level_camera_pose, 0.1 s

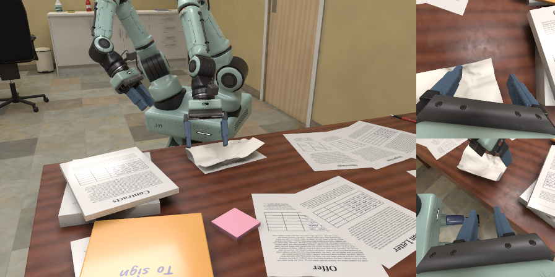R -198 335 1088, 64 72 -27, -39 0 -92, 35. L -4 402 927, 6 85 -52, -99 0 -12, 94. Camera 472, 0 39 92, 100 0 0
R450584522564572473461500408035 L499601482506585448401500488094

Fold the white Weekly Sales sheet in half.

R451584522 L511595489509586450402500482094
